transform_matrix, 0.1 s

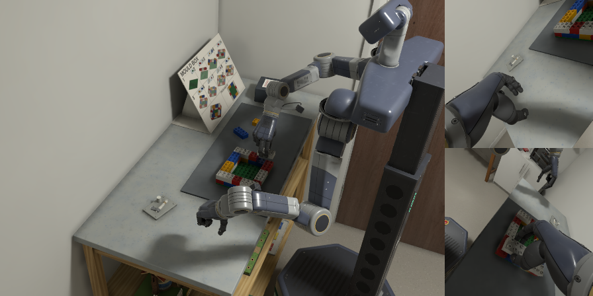R 371 95 91, -1 -1 -100, -17 99 -1, 26, tips 15 27 124, 24 67 125, 6 68 125, -10 43 56, -22 42 51. L 302 544 103, 0 0 -100, -99 17 0, 39, tips 15 -19 124, 24 -73 125, 7 -73 125, -10 -40 66, -21 -39 59. Base. Camera -300 1441 1269, 43 -66 -62, -83 -56 3
right matrix: -0.986 -0.166 -0.006 0.371 -0.166 0.986 -0.008 0.095 0.007 -0.007 -1.000 0.091; gripper: 0.026; thumb: 0.015 0.027 0.124; index: 0.024 0.067 0.125; middle: 0.006 0.068 0.125; ring: -0.010 0.043 0.056; little: -0.022 0.042 0.051
left matrix: -0.172 -0.985 -0.003 0.302 -0.985 0.172 -0.004 0.544 0.005 0.003 -1.000 0.103; gripper: 0.039; thumb: 0.015 -0.019 0.124; index: 0.024 -0.073 0.125; middle: 0.007 -0.073 0.125; ring: -0.010 -0.040 0.066; little: -0.021 -0.039 0.059
base: 0.000 0.000 0.000

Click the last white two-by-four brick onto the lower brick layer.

right matrix: -0.986 -0.166 -0.003 0.372 -0.166 0.986 -0.003 0.096 0.003 -0.003 -1.000 0.084; gripper: 0.011; thumb: 0.018 0.056 0.114; index: 0.022 0.053 0.121; middle: 0.005 0.055 0.120; ring: -0.010 0.044 0.056
left matrix: -0.050 -0.999 -0.004 0.291 -0.999 0.050 0.003 0.586 -0.003 0.005 -1.000 0.099; thumb: 0.015 -0.020 0.124; middle: 0.007 -0.074 0.125; little: -0.021 -0.040 0.059
